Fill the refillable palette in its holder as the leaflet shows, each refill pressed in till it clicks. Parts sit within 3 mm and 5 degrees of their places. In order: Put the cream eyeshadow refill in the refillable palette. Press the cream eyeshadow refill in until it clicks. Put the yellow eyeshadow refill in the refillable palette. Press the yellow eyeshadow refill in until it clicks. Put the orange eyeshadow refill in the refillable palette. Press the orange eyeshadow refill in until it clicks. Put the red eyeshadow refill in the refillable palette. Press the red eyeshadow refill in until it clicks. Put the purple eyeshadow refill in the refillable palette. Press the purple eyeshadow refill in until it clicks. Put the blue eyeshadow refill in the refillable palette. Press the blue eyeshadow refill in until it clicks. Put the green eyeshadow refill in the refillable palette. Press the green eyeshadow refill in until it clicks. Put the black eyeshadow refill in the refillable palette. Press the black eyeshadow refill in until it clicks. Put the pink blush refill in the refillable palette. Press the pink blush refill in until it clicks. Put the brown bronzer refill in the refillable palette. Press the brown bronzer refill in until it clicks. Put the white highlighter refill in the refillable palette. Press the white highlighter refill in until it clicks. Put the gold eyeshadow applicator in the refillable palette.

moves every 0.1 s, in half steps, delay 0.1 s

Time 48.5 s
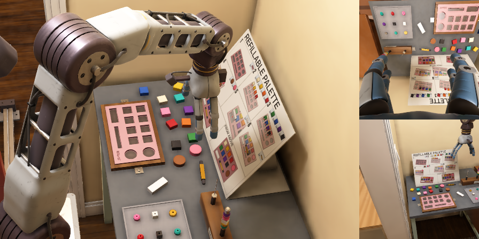C548 R530771501500600499479500598126t518426647i518574647m482574647r482426647e467672441

hold
B500505500
B500519500
B500535500
B500544500
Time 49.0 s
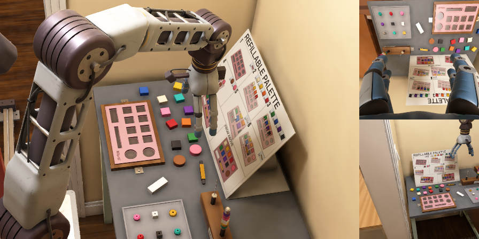C548 R529771505500600500479500598126t518426647i518574647m482574647r482426647e467672443

B500542500
B500530500
hold
hold
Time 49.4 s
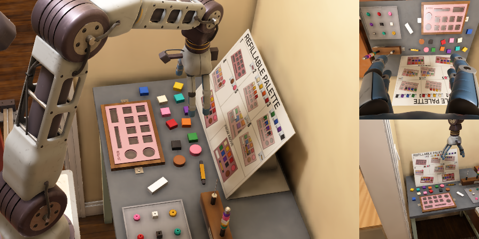C548 R526771521500600499479501598126t518426647i518574647m482574647r482426647e463672459

hold
hold
hold
hold
R494508511t500502500i500498500m500498500r500502500
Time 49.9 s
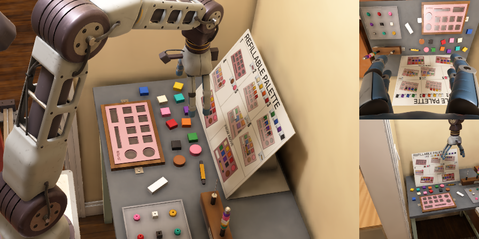C548 R526771520500600500479500598126t518426647i518574647m482574647r482426647e463672459

R484518523t500506500i500494500m500494500r500506500
R472536540500498500500t500509500i500491500m500491500r500509500
R465550552t500510500i500490500m500490500r500510500
R459562562500498500500t500510500i500490500m500490500r500510500
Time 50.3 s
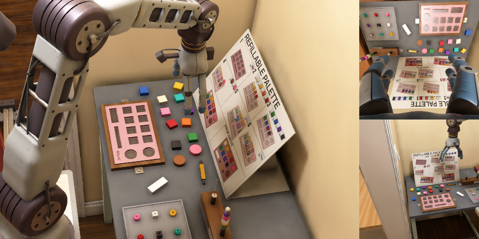C548 R523775524500600499479500598120t518432647i518568647m482568647r482432647e464673462

R454568568500498500500t500507500i500490500m500490500r500510500
R451572571t500506500i500489500m500489500r500511500
R451574571502496501500t500505500i500489500m500489500r500511500
R454574568t500506500i500496500m500496500r500504500
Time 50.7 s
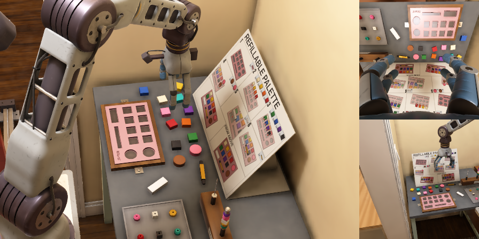C548 R514788538500600499477501597097t518443647i518555647m482555647r482445647e466677473

R455576567503498500500t500507500i500496500m500496500r500504500
R455576564501498498500t500501500i500496500m500496500r500504500
R459574559t500508500i500480498m500480498r500520498
R469566547502498501500t500499500i500499500m500499500r500501500
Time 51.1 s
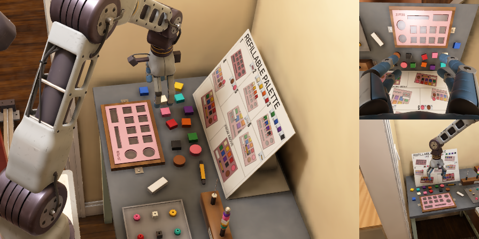C548 R504804551500600499475501597083t518449647i518549647m482549647r482451647e467684486

R478554533502498501500t500502500i500503500m500503500r500497500
R486538520503498500500t500502499i500508500m500508500r500492500
R494526511t500502500i500504500m500504500r500496500
R499512502t500501500
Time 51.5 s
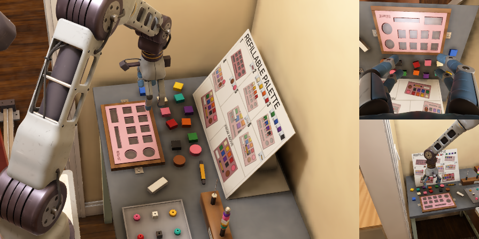C548 R499815559500600500474500597078t518452647i518546647m482546647r482454647e467690495

hold
hold
R500500500
R500500503499498502500t500502500i500499500m500499500r500501500
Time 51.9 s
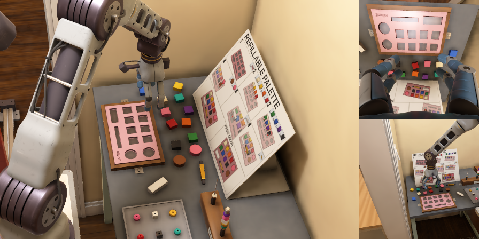C548 R499817559500600500474500597079t518453647i518547647m482547647r482453647e468691496

R504504511498498506500t500505500i500495500m500495500r500505500
R506508524497498510500t500508500i500492500m500492500r500508500
R514518540494496513500t500510500i500489500m500489500r500511500
R517528555494496516500t500511500i500488500m500488500r500512500
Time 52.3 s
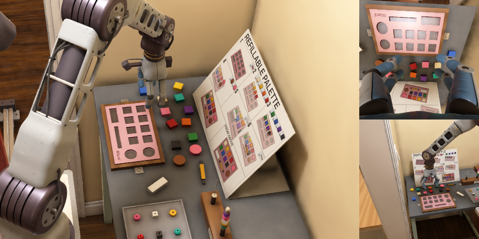C548 R499818562495600498473500596067t518459647i518542647m482542647r482458647e469693498

R520540566495496519500t500511500i500488500m500488500r500512500
R521546569495496519500t500511500i500488500m500488500r500512500
R520554566493496521500t500504499i500494499m500494499r500506499
R517556558493496521500t500514496i500480494m500480494r500520494
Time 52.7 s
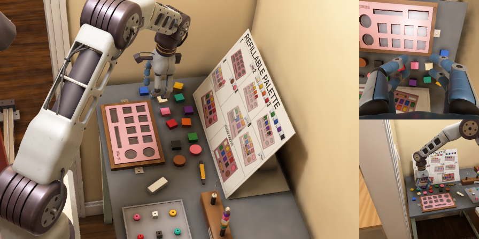C548 R503826576482598493470501595040t518472647i518528647m482528647r482472647e477708509

R513554544496496520500t500503500i500498500m500498500r500502500
R508546528497496519500t500506499i500491498m500491498r500509498
R507534514497496516500t500496502i500506503m500506503r500494503
R503522505497496513500
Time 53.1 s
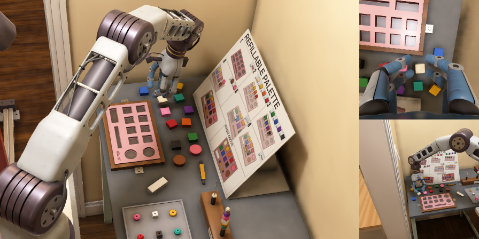C548 R505836583469594489467500594025t518479646i518519645m482519645r482481645e484728519

R500510503
R499504502500500503500
R500500500i500501500m500501500r500499500
hold
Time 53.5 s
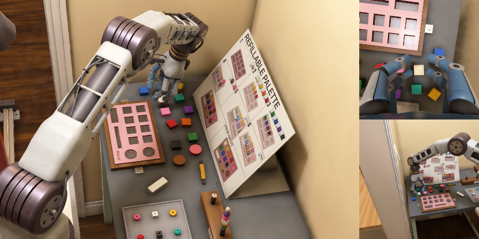C548 R505838584465593487465500594032t518476647i518524647m482524647r482476647e486734520

hold
hold
R500512500
R500524500
R498530499
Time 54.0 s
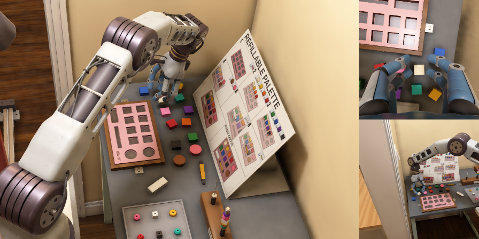C548 R505840584465593487466500594033t518476647i518524647m482524647r482476647e486734520

R500526500
R500520500
R500514500
R500506500
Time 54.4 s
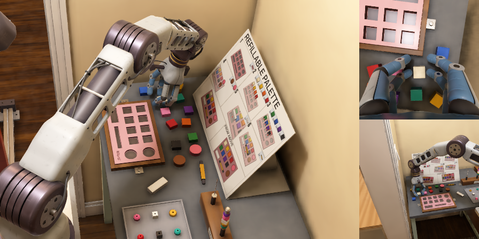C548 R505845584465593487466500594033t518476647i518524647m482524647r482476647e487738521

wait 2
R500500500t500502500i500498500m500498500r500502500
Rt500505500i500495500m500495500r500505500
Rt500508498i500489497m500489497r500511497
Rt500501500i500499500m500499500r500501500
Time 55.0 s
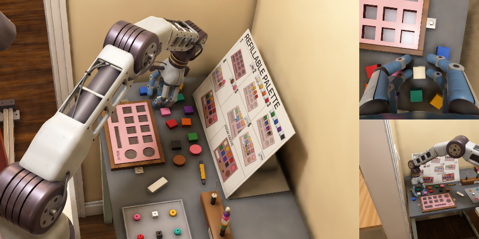C548 R505845584465593487466500594029t518478647i518522647m482522647r482478647e487738521

R500498500t500502499i500497499m500496499r500504499
R498488499t500509497i500487495m500483494r500517494
R495474496t500518493i500474489m500472488r500528488
R483460489497502503500i500478490
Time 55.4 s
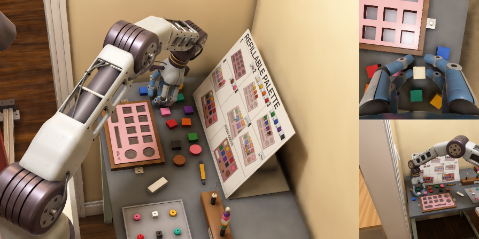C548 R505845584465593487466500594017t518483645i518516645m482520646r482480646e487737521

R469454477498506506500t500491504i500512505m500500501r500500501
R451462465498510509500
R440476456497512510500
R444494458495512512500m500498499r500502499
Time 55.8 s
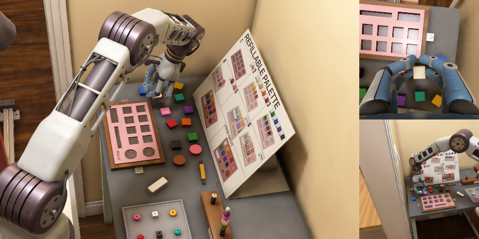C548 R499836579461591488469499595011t518485646i518512645m482521647r482479647e484727518

R457504467497512513500t500499500
R474512478497512510500m500497499r500503499
R486510489498510509500i500501500m500497499r500503499
R493506496498504506500
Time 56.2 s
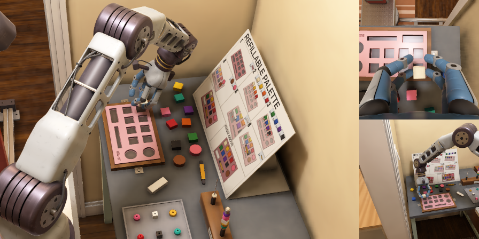C548 R490836572453588490478500597021t518481647i518518647m482521647r482479647e483721515

Rm500496499r500504499
hold
hold
R500508500m500496499r500505499
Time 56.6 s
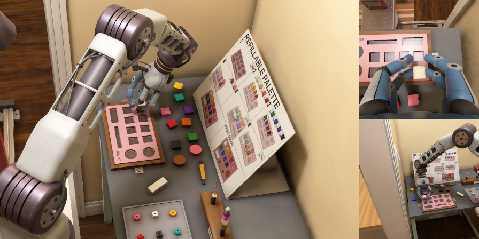C548 R489837572451587490479500598022t518481647i518519647m482521647r482479647e483722515

R500514500500502500500m500495498r500505498
R500516500
R501510498r500505498
R501508498
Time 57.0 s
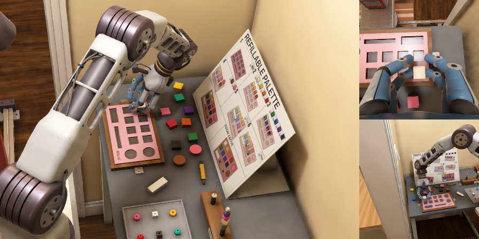C548 R489840572451586490480500598022t518481647i518519647m482520647r482480647e484723516

R500506500m500494499r500506499
R502504501
R506502502t500498500i500502500m500496499r500504499
Rt500494500i500506500m500500499r500500499
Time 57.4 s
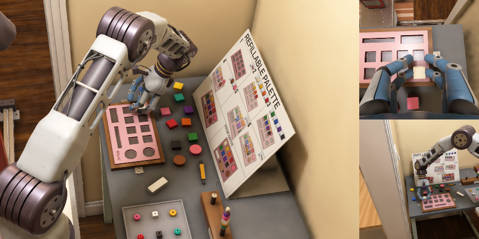C548 R489841572451587490480500598022t518481647i518519647m482520647r482480647e484724516

R503502500t500493500i500507500m500503499r500497499
Rt500495500m500504499r500496499
R500502500m500504499r500496499
Rm500503500r500496500
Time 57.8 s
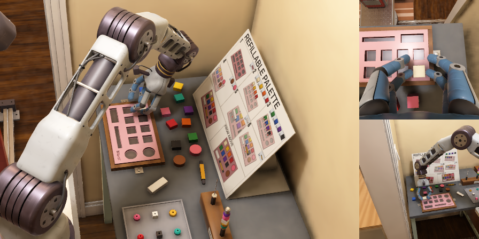C548 R489841572451587490480500598036t518474647i518526647m482523646r482477646e485724516

Rm500502501
Rm500502501r500497501
hold
R500500500m500502501
R500494500m500502501r500499501
R499488502501500498500m500502501r500499501
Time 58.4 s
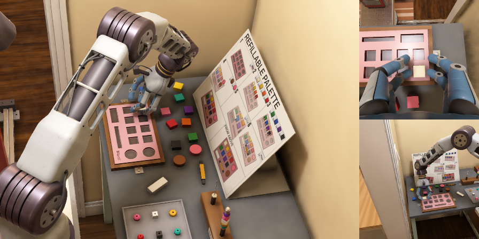C548 R489841572451587490480500598036t518474647i518526647m482525646r482474646e485724516

R495482506504500485500m500501500
R489484514506500471500r500501500
R481490523507500457500m500499500
R481502529508500452500
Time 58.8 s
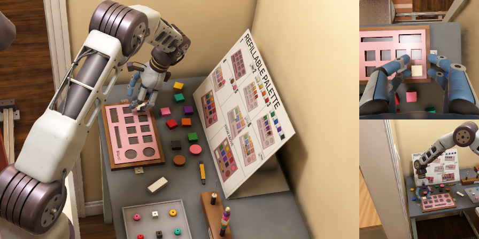C548 R488838574463593493480500598036t518474647i518526647m482527647r482473647e480719515

R482508524508500462500
R490514515505500475500
R496518505
R499520502501500496500
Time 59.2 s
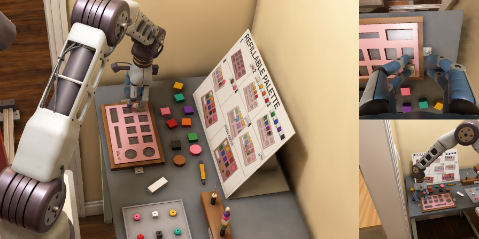C548 R486840578486599497480500598036t518474647i518526647m482526647r482474647e470713516

R500524500
R500524500
R500522500
R500522500r500501503
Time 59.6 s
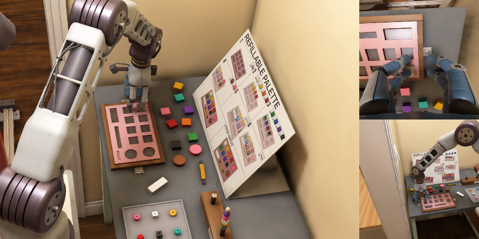C548 R486841578488599496481501598036t518474647i518526647m482526647r482473644e469714517

hold
Rr500501504
R500518500
R504508501r500501505
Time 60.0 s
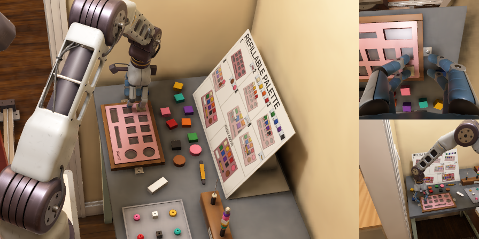C548 R486841578489599496481502598036t518474647i518526647m482526647r482473644e469714517

R509494505
R528478516503504503500
R551464526503512500500
R573462537500520497500r500501499
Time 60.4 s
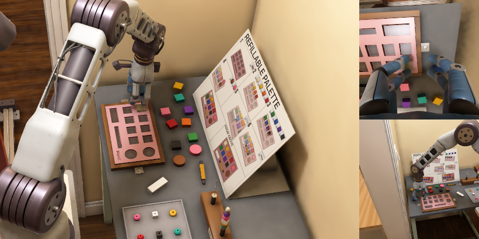C548 R490838580488599497483501599036t518474647i518526647m482526647r482474649e470713516

R584472546499522494500r500500498
R591486550498524493500
R590496548499526492500
R590508548501528493500
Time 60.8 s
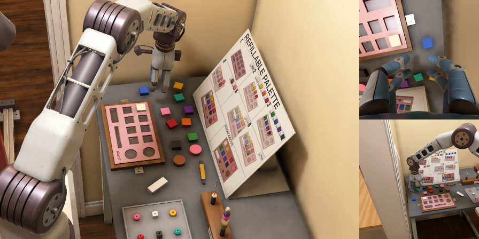C548 R507833590492600498499502600036t518474647i518526647m482526647r482474647e476720518

R582514545502528491500
R569524536502526491500
R550528528502524491500
R527526517501522493500
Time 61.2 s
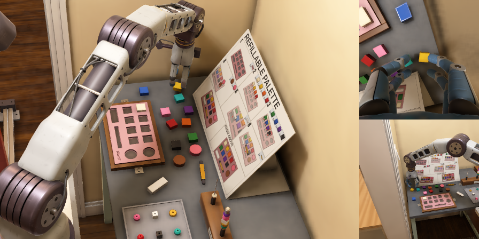C548 R523836598497600499518501598036t518474647i518526647m482526647r482474647e484735522

R514520509502518494500
R505510504501510496500
hold
R498500499500500500500
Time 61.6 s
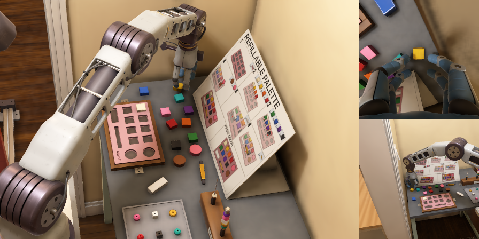C548 R526840600500600500529500596036t518474647i518526647m482526647r482474647e485740523

R498500499
R500502500
R500512500
R500522500
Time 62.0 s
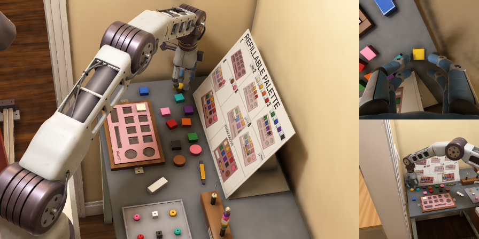C548 R526840600500600500529500596036t518474647i518526647m482526647r482474647e485740523

R500528500
R502526501
R500520500
R500516500
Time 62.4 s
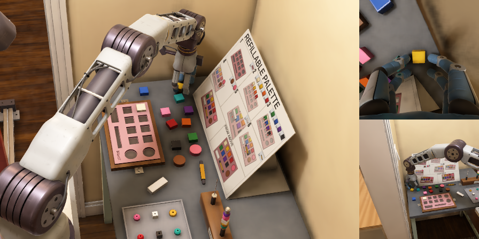C548 R526845600500600500529500596036t518474647i518526647m482526647r482474647e485743524

hold
hold
hold
Rt500504500i500496500m500496500r500505500
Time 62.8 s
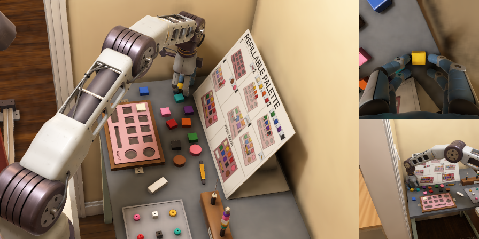C548 R526847600500600500529500596036t518474647i518526647m482526647r482474647e485744524

Rt500505500i500495500m500494500r500506500
Rt500505500i500495500r500506500
Rt500505500i500495500m500496500r500504500
Rt500507498i500490497m500489496r500511496
Rt500514494i500479492m500479491r500521491
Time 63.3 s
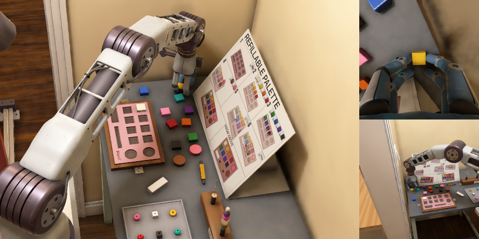C548 R526847600500600500529500596027t518479647i518522647m482520647r482480647e485744524

R498494499t500517493i500475489m500477489r500524489
R497480497t500513495i500480492m500488495r500512495
R489462485501496498500t500511496i500483494m500496499r500504499
R476448470500490497500t500509498i500486496m500499501r500501501
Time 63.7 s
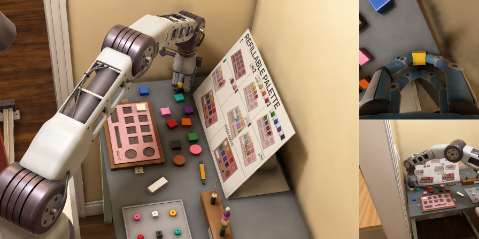C548 R526845600500600500529500596023t518481646i518520646m482506641r482495641e485743524

R461444450501484496500t500507498i500489497m500501501r500499501
R448456431499480494500t500506498i500491497m500503501r500497501
R438468418501476493500t500505498i500493498m500505502r500496501
R432482413499474492500t500504499i500495499m500505502r500495502
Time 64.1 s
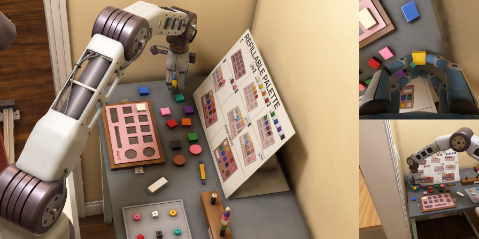C548 R519835590503600501519498598023t518481647i518520646m482508643r482493643e480723518

R434494414498472493500t500503499i500496499m500505502r500495502
R434506417498472493500i500497499m500504501r500495502
R442514426498472493500t500502499m500504501
R454520439498474493500i500497499r500497501
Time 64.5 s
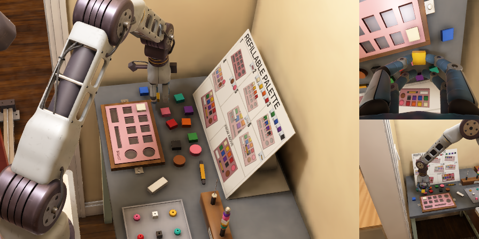C548 R505834573508600502499498600025t518480647i518521647m482513645r482487645e472705509

R469522459497478495500t500503499i500494499m500500501r500501500
R482520478497480495500t500507498i500491497m500495498r500505498
R492514491498486496500t500509497i500488496m500491497r500508497
R497508497m500493497
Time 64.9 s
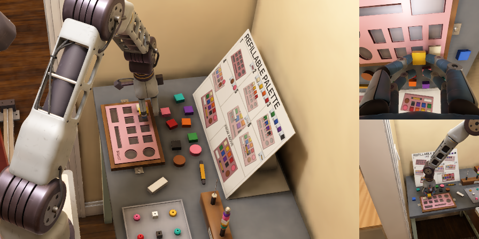C548 R498837563513599503482499598024t518480646i518520647m482514646r482487645e468701507

Rt500507498i500491497m500498499r500502499
Rt500505499i500493498m500503501r500498501
Rt500504499i500494499m500505502r500495502
R500504500t500503499i500496499m500506502r500494502
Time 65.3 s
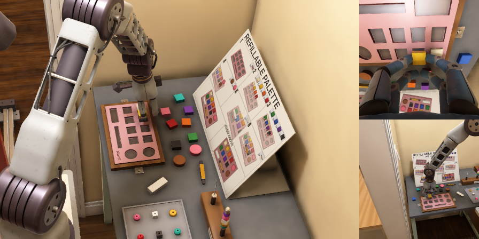C548 R498838563513599503480500598024t518480647i518520646m482509643r482492643e467701507

R503512500t500503499i500497499m500505502
R503516500t500502499r500496501
R503516500r500498501
R500512500t500504499i500494499m500499500r500501500
